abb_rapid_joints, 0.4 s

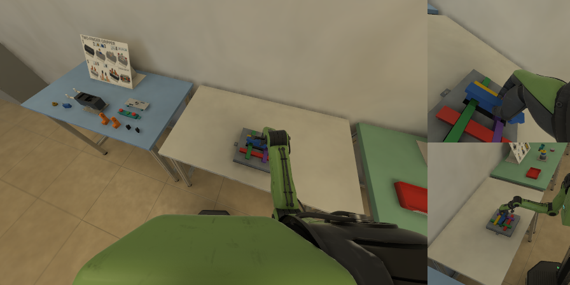R joints 6 12 103 -74 22, 519 -248 953, 1 2 -100, 94 -33 1, 6, tips 15 32 124, 15 62 125, 7 43 66, -10 38 58. Torso joints 866. Base. Camera 118 1 1605, 51 1 -86, 2 -100 0
MoveAbsJ [6.1,11.9,103.2,-73.8,22.4], vmax, fine, tool0;
g_MoveTo 6.1;
Set_thumb [14.8,31.6,123.9];
Set_index [15.3,62.0,125.0];
Set_middle [6.9,43.4,66.2];
Set_ring [-9.9,37.6,58.5];
Set_torso [866.0];
Set_base [0.0,0.0,0.0];

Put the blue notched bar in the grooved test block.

MoveAbsJ [5.9,11.6,100.4,-71.1,22.3], vmax, fine, tool0;
g_MoveTo 0.0;
Set_thumb [19.0,62.1,110.9];
Set_index [21.1,33.0,111.5];
Set_middle [6.8,43.4,66.6];
Set_ring [-10.0,38.0,59.0];
